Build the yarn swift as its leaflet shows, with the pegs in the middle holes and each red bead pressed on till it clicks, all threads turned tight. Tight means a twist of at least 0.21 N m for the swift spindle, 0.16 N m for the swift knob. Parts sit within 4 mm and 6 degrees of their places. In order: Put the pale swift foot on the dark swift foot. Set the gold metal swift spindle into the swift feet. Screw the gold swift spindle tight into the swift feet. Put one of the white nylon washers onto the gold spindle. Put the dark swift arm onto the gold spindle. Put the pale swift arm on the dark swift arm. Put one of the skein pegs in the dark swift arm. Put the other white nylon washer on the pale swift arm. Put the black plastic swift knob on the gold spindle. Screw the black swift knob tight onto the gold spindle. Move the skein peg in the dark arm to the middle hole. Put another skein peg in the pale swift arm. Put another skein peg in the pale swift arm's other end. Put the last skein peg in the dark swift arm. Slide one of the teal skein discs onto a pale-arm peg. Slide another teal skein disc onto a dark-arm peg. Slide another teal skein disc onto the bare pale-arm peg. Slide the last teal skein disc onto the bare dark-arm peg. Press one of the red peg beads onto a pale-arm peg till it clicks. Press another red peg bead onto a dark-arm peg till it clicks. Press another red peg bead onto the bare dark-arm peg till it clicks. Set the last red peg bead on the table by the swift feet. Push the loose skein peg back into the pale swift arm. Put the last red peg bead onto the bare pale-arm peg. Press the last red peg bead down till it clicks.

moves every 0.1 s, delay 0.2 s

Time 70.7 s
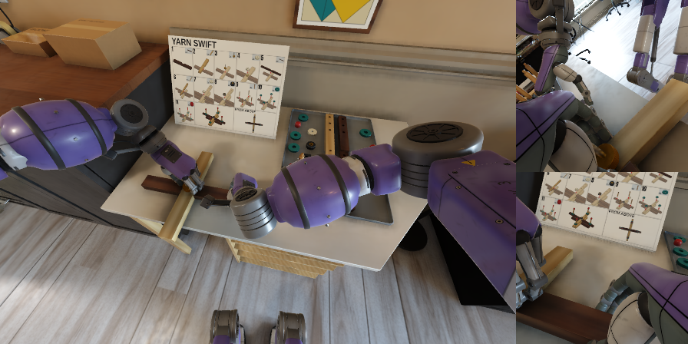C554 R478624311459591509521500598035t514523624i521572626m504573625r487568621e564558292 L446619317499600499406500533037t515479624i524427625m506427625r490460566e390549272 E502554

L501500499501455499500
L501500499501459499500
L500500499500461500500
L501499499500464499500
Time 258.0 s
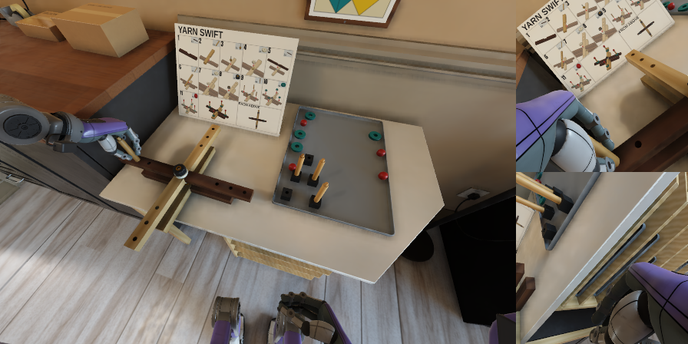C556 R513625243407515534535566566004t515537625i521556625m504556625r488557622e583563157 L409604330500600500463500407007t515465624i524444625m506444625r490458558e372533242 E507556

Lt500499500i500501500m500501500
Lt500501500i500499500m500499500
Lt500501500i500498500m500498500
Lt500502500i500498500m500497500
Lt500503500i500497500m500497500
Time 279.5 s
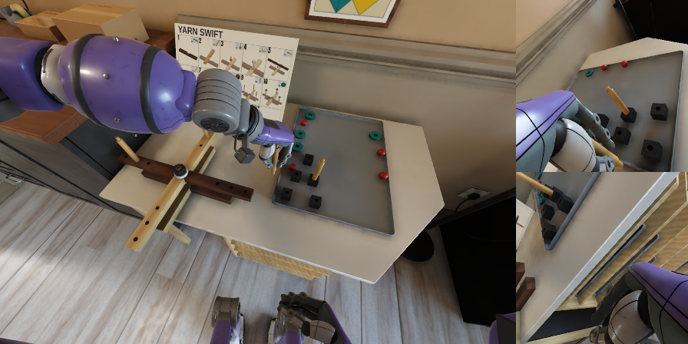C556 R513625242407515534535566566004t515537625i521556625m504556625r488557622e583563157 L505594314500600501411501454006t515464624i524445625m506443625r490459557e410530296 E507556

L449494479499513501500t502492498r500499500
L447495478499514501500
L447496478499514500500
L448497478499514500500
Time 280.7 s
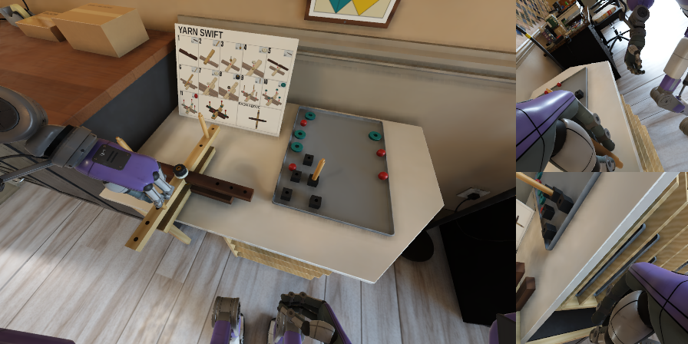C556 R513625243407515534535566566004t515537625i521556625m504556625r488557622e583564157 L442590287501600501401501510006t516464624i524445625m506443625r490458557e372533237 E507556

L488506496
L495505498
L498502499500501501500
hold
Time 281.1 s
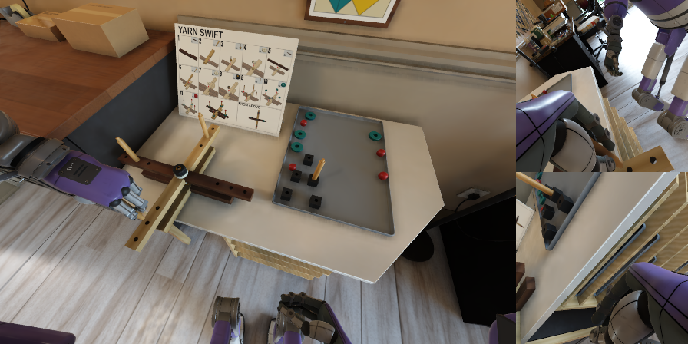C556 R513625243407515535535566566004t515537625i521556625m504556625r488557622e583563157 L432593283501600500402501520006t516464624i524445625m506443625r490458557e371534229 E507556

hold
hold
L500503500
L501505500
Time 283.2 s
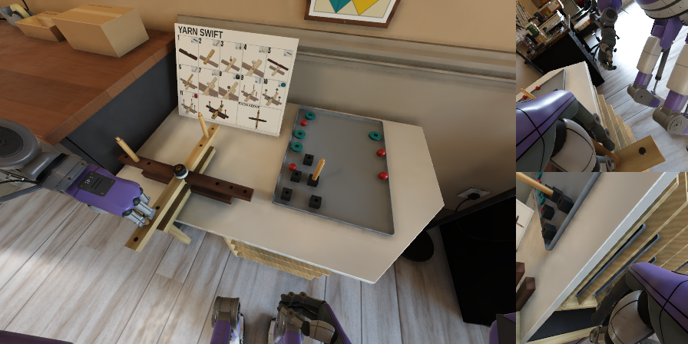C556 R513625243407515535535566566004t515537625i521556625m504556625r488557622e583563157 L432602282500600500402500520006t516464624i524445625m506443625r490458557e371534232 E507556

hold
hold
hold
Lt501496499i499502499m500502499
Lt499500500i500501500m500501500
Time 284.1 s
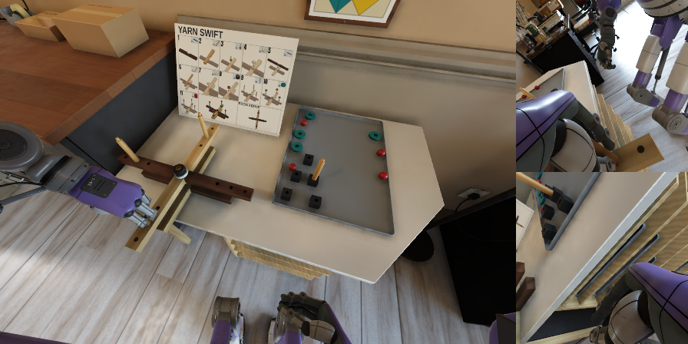C556 R513625243407515535535566566004t515537625i521556625m504556625r488557622e583563157 L432603282500600500402500520008t515466625i525444626m506442626r490458557e371534232 E507556

Li500497500r500500501
Lt500500499r500501504
L500498500t500503500i499494500m500496500r500501505
L500495500t500504500m500496500r500501505
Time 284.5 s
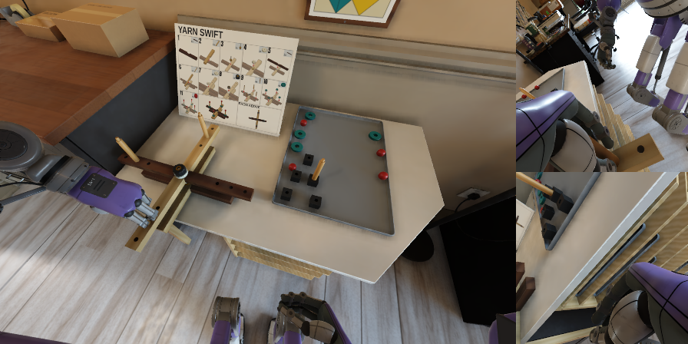C556 R513625243407515535535566566004t515537625i521556625m504556625r488557622e583563157 L432603282500600500402500520013t515468625i524440626m506439625r490458558e371534232 E507556

L500487500r500501505
L500474500
L500462500
L500455500e501503494
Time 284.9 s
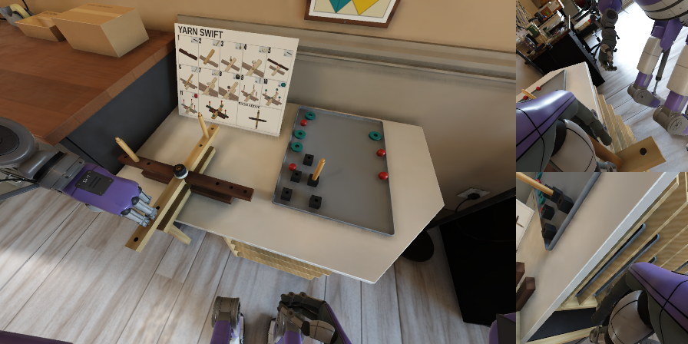C556 R513625243407515535535566566004t515537625i521556625m504556625r488557622e583563157 L432599282500600500402500520021t515471624i524435626m506435625r490459565e371534231 E507556

L500457500
L500466500
L500480500
L500491500
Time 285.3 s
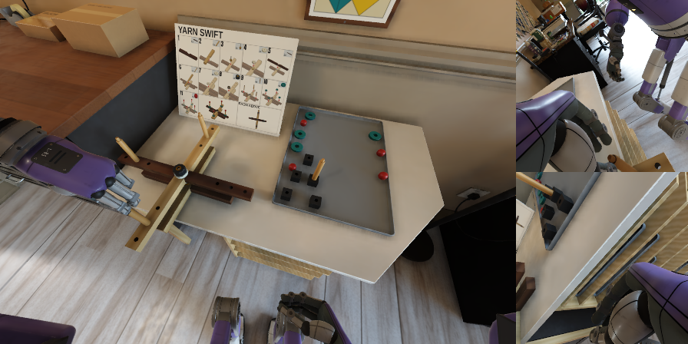C556 R513625243407515535535566566004t515537625i521556625m504556625r488557622e583563157 L432582283500600501402500520022t515472624i524435626m506435625r490460566e371535228 E507556

hold
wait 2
L507500503t500501500i500499500m500499500
L515499505500499500500
L528498510
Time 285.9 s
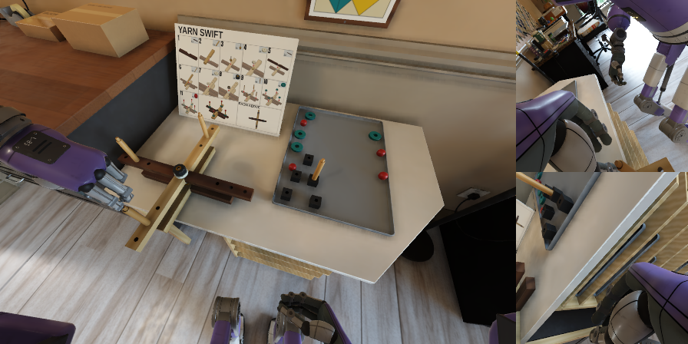C556 R513625243407515534535566566004t515537625i521556625m504556625r488557622e583563157 L432579282500600500402500520022t515472624i524435626m506435625r490460566e371534229 E507556

L538498513500498500500m500499500
L547498516500498500500
L550498517500497500500
L552498518500497500500
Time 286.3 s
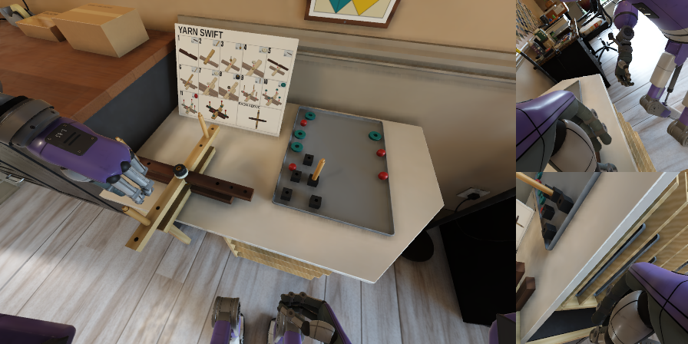C556 R513625243407515535535566566004t515537625i521556625m504556625r488557622e583563157 L442578286500600500402500519024t515472624i524434626m506434625r490460566e372532239 E507556

L552500518500497499500e521487553
L553501518501498499500e526486553
L553502518501498499500e531488552
L552503518501497499500e535491547
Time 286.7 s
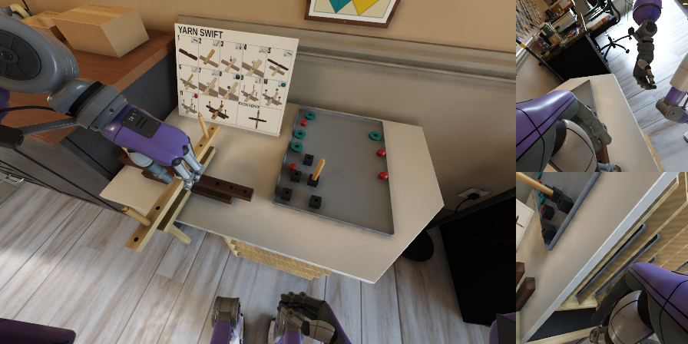C556 R513625243407515535535566566004t515537625i521556625m504556625r488557622e583564157 L463578293499600499401499515024t515473624i524434626m506433626r490460566e378527261 E507556

L553503519501497499500e540490546
L553504519501497500500e541490542
L553505519500497499500e546494539
L552507518500497499500e546497534
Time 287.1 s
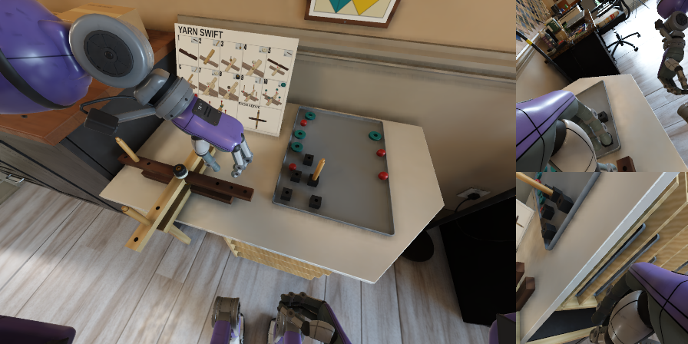C556 R513625243407515535535566566004t515537625i521556625m504556625r488557622e583563157 L484579301499600500401500512024t515473624i524434626m506433626r490460566e392522281 E507556

L552508518e548498531
L551508518501497500500
L551509519
L552511519501497499500
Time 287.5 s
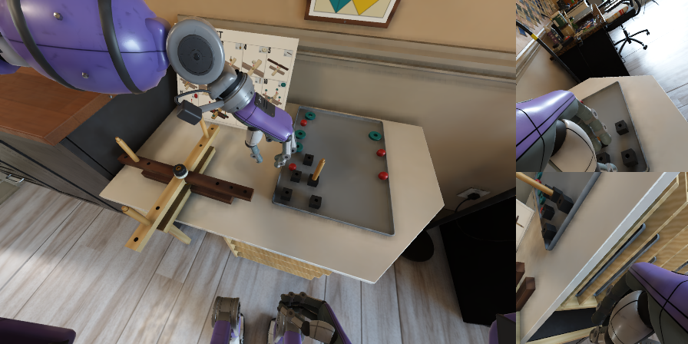C556 R513625243407515535535566566004t515537625i521556625m504556625r488557622e583563157 L506581308499600499400500509024t515473624i524434626m506433626r490460566e412520296 E507556

L550511518501497499500e548506514
L546513516e548508511
L539514514501498500500e541509507
L526513510
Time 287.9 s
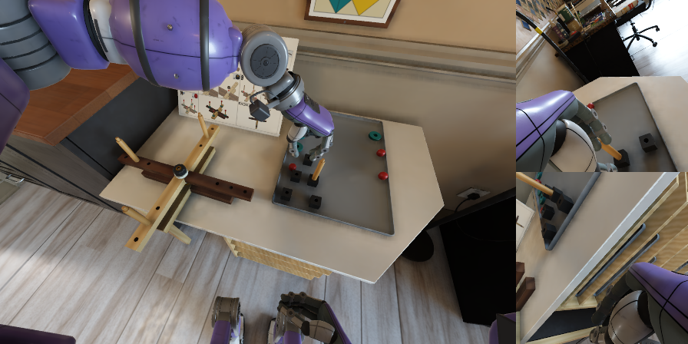C556 R513625243407515535535566566004t515537625i521556625m504556625r488557622e583564157 L527586315500600499400500505024t515473624i524434626m506433626r490460566e433523304 E507556

L514508507
L506505503501499499500
L502503501
hold
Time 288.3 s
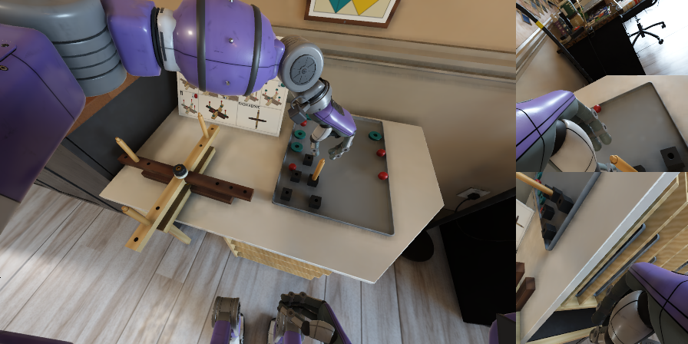C556 R513625243407515535535566566004t515537625i521556625m504556625r488557622e583564157 L539590319499600499400499503024t515473624i524434626m506433626r490460566e445526306 E507556

hold
L500500501
hold
hold
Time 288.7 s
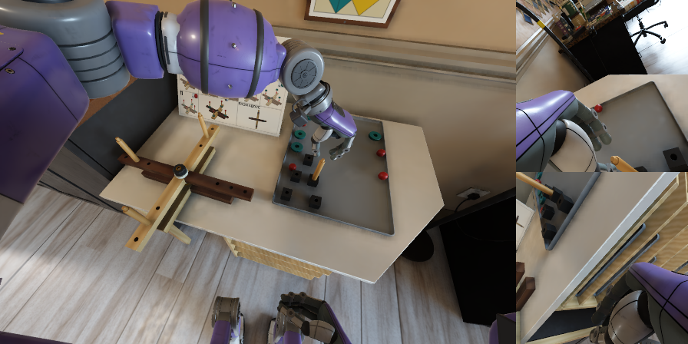C556 R513625243407515535535566566004t515537625i521556625m504556625r488557622e583563157 L540591320500600500400500502024t515473624i524434626m506433626r490460566e445526306 E507556

L500503500
L500508500
L500517500
L501525500
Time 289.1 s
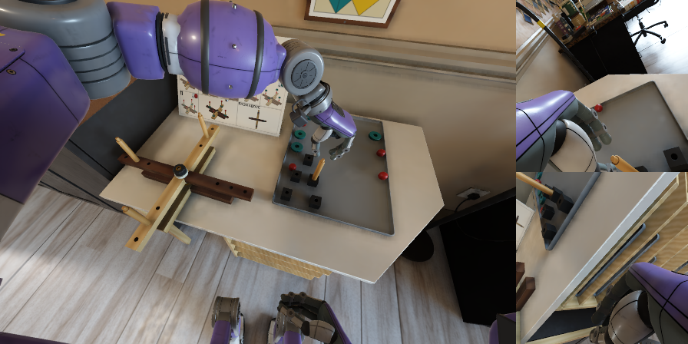C556 R513625243407515534535566566004t515537625i521556625m504556625r488557622e583563157 L540592320500600500400500503024t515473624i524434626m506433626r490460566e445527306 E507556

L501531500e504516500
L500532500e505516500
L499531500e505516500
L500528500t500498500i500502500m500503500
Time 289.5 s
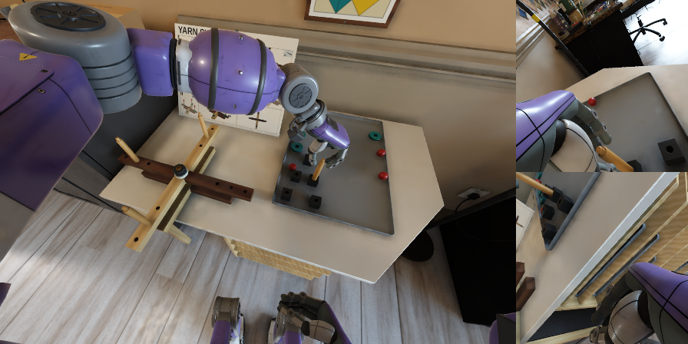C556 R513625243407515534535566566004t515537625i521556625m504556625r488557622e583563157 L540602320500600500400500503024t515473624i524434626m506433626r490460566e447532306 E507556

L500521500t500495499i500503499m500503499
L500513500t500498500i500502500m500502500
L500505500
hold
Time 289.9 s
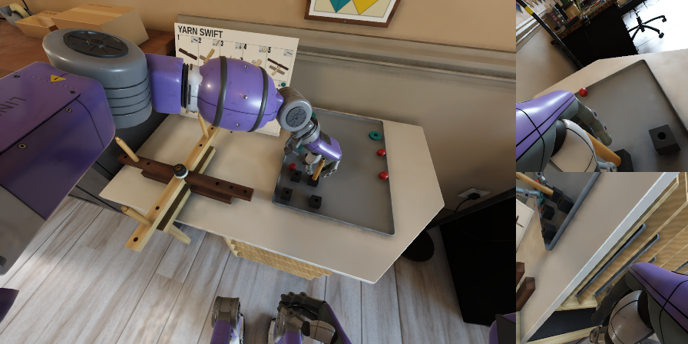C556 R513625242407515534535566566004t515537625i521556625m504556625r488557622e583563157 L540612320500600500400500503019t515470624i524436625m506436625r490460566e448538306 E507556

hold
Lt500498500i500504500m500503500
Lt500496500i500506500m500505500
Lt500495500i500506500m500505500
Lt500495500i500507500m500506500
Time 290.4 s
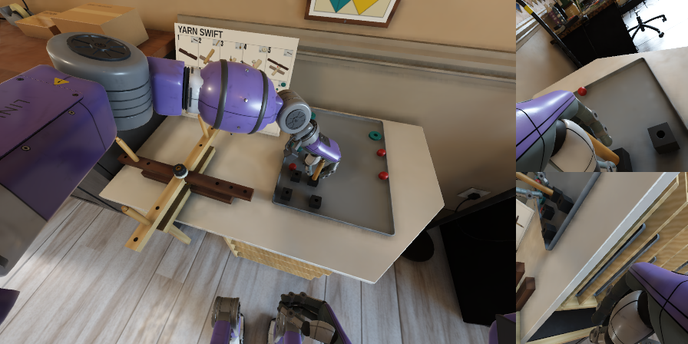C556 R513625242407515535535566566004t515537625i521556625m504556625r488557622e583563157 L540613320500600500400500503017t515469624i524438626m506437626r490460566e448539306 E507556

Lt500496500i500507500m500506500
Lt500501500i500502499m500506500
Lt500498499i499504498m500501499
Lt501492498i499505498m500502498r500500499
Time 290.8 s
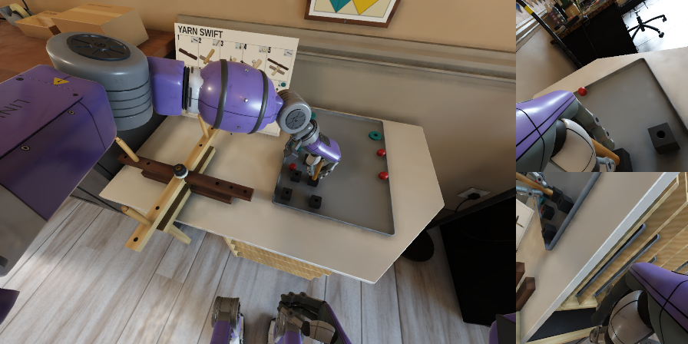C556 R513625243407515535535566566004t515537625i521556625m504556625r488557622e583563157 L540613320500600500400500503008t515466625i524444627m506444626r490460566e448539306 E507556

Lt501490498r500500497
Lt501492498
Lr500500497
Lr500500497
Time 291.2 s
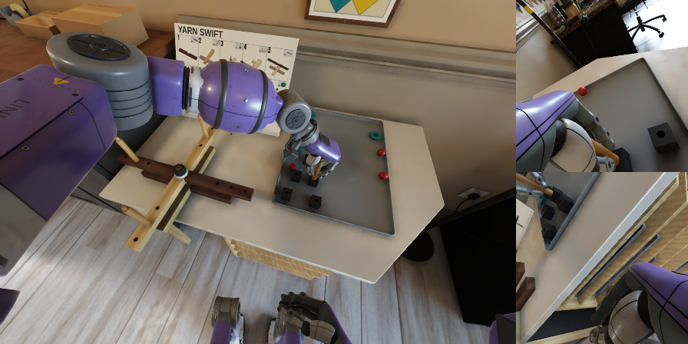C556 R513625242407515534535566566004t515537625i521556625m504556625r488557622e583563157 L540613320500600500400500503006t515465625i525444626m506444625r490459564e448539306 E507556

hold
L500499500
L500494500r500499499
L500487500r500499499
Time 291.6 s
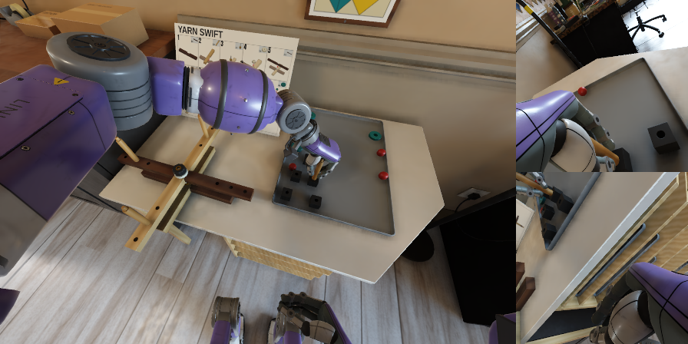C556 R513625242407515534535566566004t515537625i521556625m504556625r488557622e583563157 L540613320500600500400500503006t515465624i525444626m506444625r490459561e448539306 E507556

L496477499r500499499
L490470498e488479501
L479469496t501493498i498505498r500500499e476476499
L469474493i498506498m500503499e468480497
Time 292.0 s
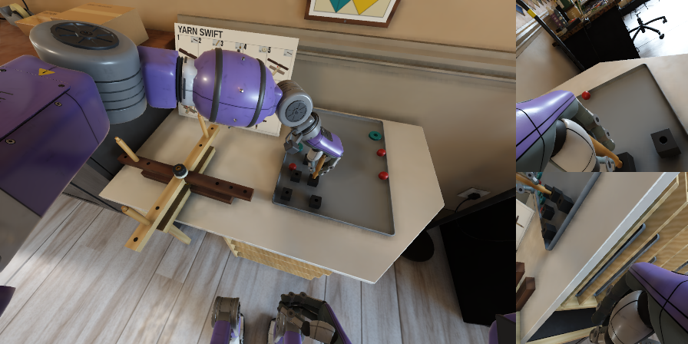C556 R513625242407515535535566566004t515537625i521556625m504556625r488557622e583563157 L539606320500600500400500502006t515465624i525444626m506444625r490458559e447536306 E507556

L459479491t501492498e457482493
L454484490r500499499
L451488489500500501500
L450491489
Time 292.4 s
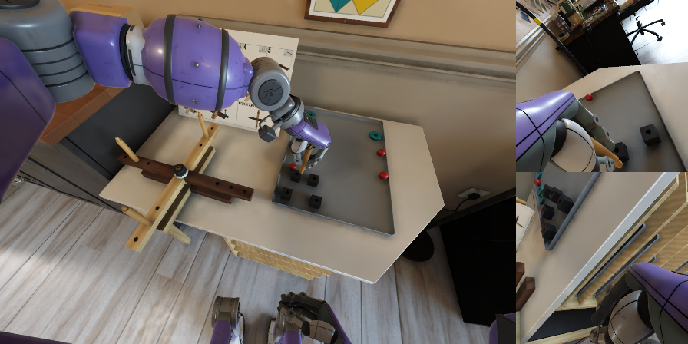C556 R513625243407515534535566566004t515537625i521556625m504556625r488557622e583563157 L525596317500600501400500502006t515465625i524444626m507444625r490458559e434527305 E507556

L449492489500501501500e452494479
L449494489e452495475
L450497488
L450499489500500501500
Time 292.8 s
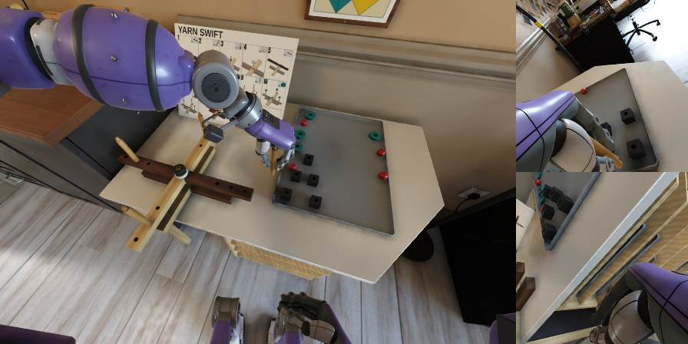C556 R513625243407515534535566566004t515537625i521556625m504556625r488557622e583563157 L505592312500600501400500503006t515465625i524444626m507444625r490457558e414524298 E507556

L455503490
L462506492
L476508494
L486507497
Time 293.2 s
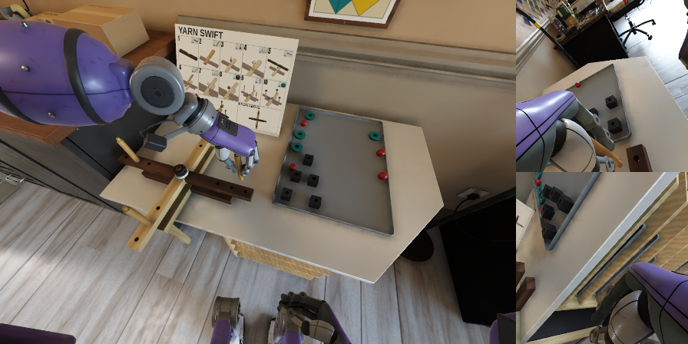C556 R513625243407515534535566566004t515537625i521556625m504556625r488557622e583564157 L484593308500600502400500503006t515465625i524444626m507444625r490457558e394527283 E507556

L494504499
hold
hold
hold
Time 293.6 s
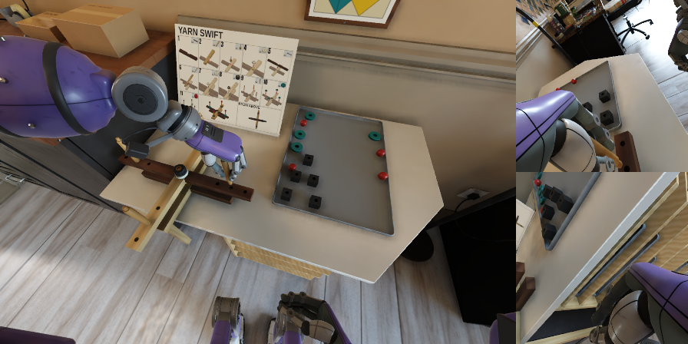C556 R513625243407515534535566566004t515537625i521556625m504556625r488557622e583564157 L480594307499600502400499503006t515465625i524444626m507444625r490457558e391528280 E507556

L500503500
L500506501499500500500
L500509501e503501503
L500511501499500501500e502501503
L500510500e501502502
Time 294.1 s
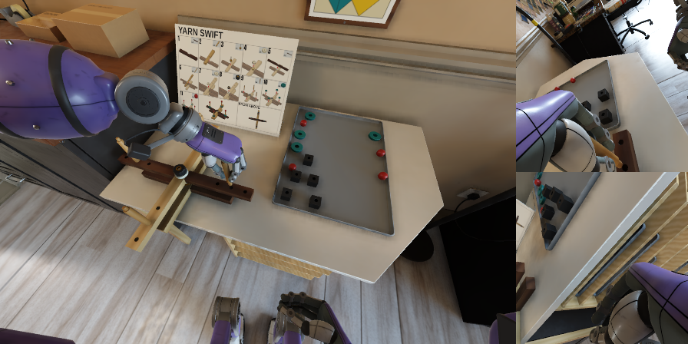C556 R513625243407515535535566566004t515537625i521556625m504556625r488557622e583564157 L480596307499600501400499503006t515465625i524444626m507444625r490457558e391528280 E507556

L500509500499500500500e501502502
L500507500
L500506500
L500504500
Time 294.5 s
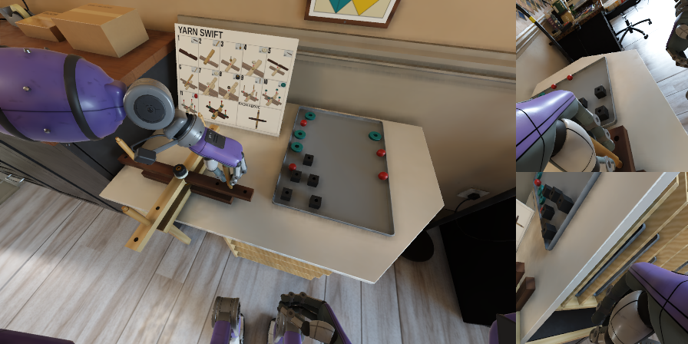C556 R513625242407515534535566566004t515537625i521556625m504556625r488557622e583563156 L480600307499600499400499503006t515465625i524444626m507444625r490457558e392528282 E507556

L500503500
L500502500
hold
hold
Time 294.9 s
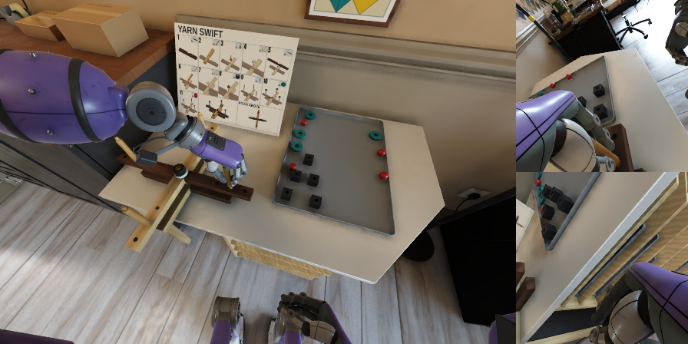C556 R513625242407515535535566566004t515537625i521556625m504556625r488557622e583563156 L480601307499600499400499503006t515465625i524444626m507444625r490457558e393529282 E507556

hold
L500502500
L500505500
L500506500
L500505500
L500503500
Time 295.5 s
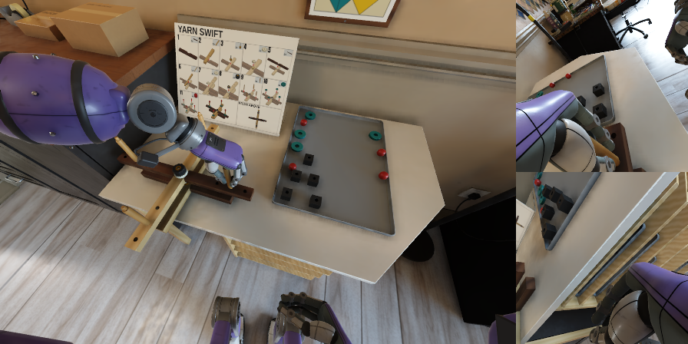C556 R513625242407515535535566566004t515537625i521556625m504556625r488557622e583563157 L480602307499600499400499503006t515465625i524444626m507444625r490457558e393530282 E507556

hold
hold
Lt501494498i499504499
Lt500498500i500501500m500501500
Lt500501500i500499500m500499500
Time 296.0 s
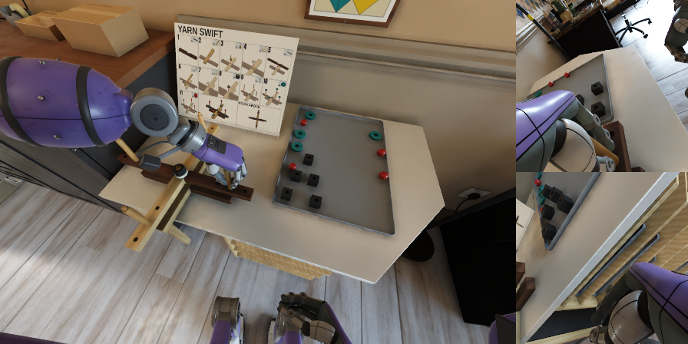C556 R513625242407515535535566566004t515537625i521556625m504556625r488557622e583563156 L480603307499600499400499503006t515465625i524444626m507444625r490457558e393530282 E507556

Lt500501500m500499500
Lt500502500i500498500m500498500
Lt500502500i500497500m500497500
Lt500502500
Lt500501500i499497500m500498500r500501502
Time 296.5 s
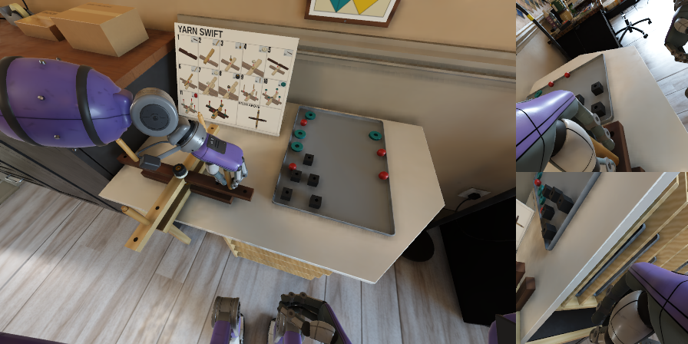C556 R513625242407515535535566566004t515537625i521556625m504556625r488557622e583563157 L480603307499600499400499503010t515467625i524443626m507443626r490457558e393530282 E507556

Li499497500m500498500r500502504
L500497500t500503500i500494499m500494500r500501505
L500492500r500501505
L500479500r500501504
